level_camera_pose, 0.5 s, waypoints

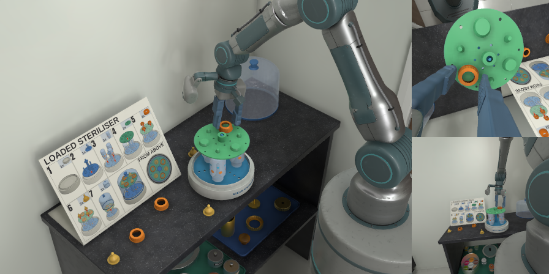R 29 1091 1336, -15 99 -5, -94 -15 -30, 48. Base. Camera 2101, -1 65 76, 100 1 0
R507773584485599495406485470048 B500500500

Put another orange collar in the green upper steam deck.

R490765569485599495406484470052
